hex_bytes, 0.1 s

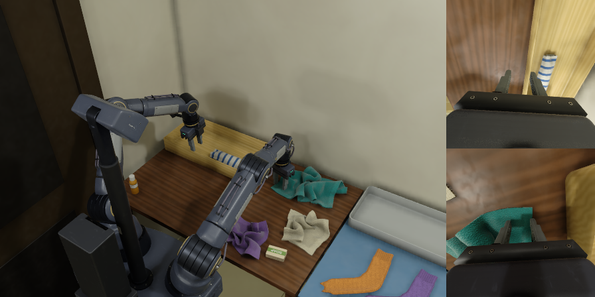R 173 1355 1433, 0 100 0, -67 0 74, 40. L -176 1215 1549, 6 100 8, 57 -10 82, 40. Base. Camera 1376, -3 63 78, 100 5 0

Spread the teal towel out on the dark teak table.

8067E6810800800800A2C800800800800800800A27800800800
